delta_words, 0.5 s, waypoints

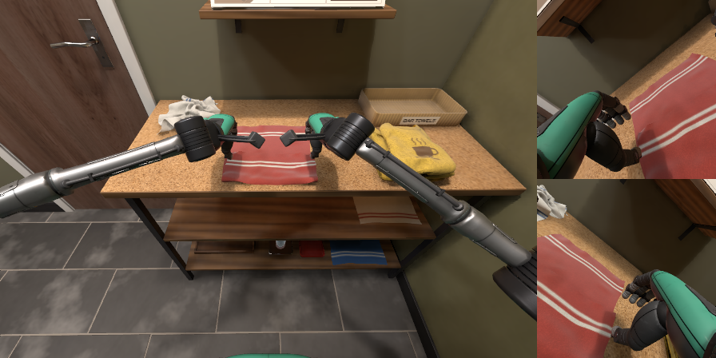R 117 377 471, -1 94 34, -4 -34 94, 47, tips 15 16 124, 21 78 125, 4 78 125, -12 78 122, -28 81 109. L -101 378 469, 1 94 35, -5 35 -94, 46, tips 15 -16 124, 21 -77 125, 4 -78 125, -13 -78 122, -28 -80 109. Base. Head 0 38. Camera 1257, 0 74 68, 100 0 0

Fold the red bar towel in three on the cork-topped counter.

R down 32 near 66 tipaway 5 open 19t500490500i499509500m500509500r500510500l500509500 L left 2 down 33 near 66 tipaway 5 open 22t500512500i500489500m500489500r500489500l500489499 B500500500
